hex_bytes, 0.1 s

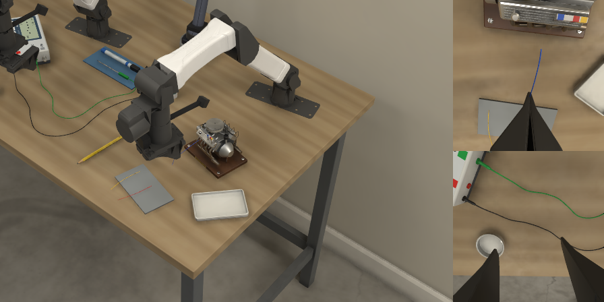R -468 1217 1538, 0 100 6, 88 3 -47, 75. L -56 1268 1267, 5 100 3, 56 0 -83, 0. Camera 2188, 3 70 71, 100 -5 0

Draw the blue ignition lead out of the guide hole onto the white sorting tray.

800800800800800800000800800800800800800FFF
